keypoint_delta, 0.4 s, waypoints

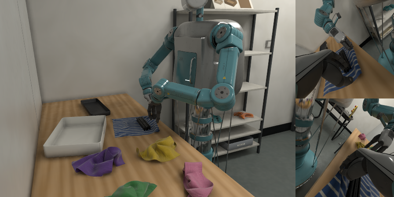R 32 496 1288, 1 100 0, 35 0 -94, 0, tips 16 43 122, 22 55 125, 5 53 123. L 31 450 1132, 0 100 0, 41 0 -91, 35, tips 15 -22 124, 21 -72 125, 4 -72 125. Base. Camera 532, -1 29 96, 100 2 0

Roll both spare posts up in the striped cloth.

R473482486521499508520499508t502518492i498485494m500496498 L500500500498500504502500496t500500500i500500500m500501500 B500500500
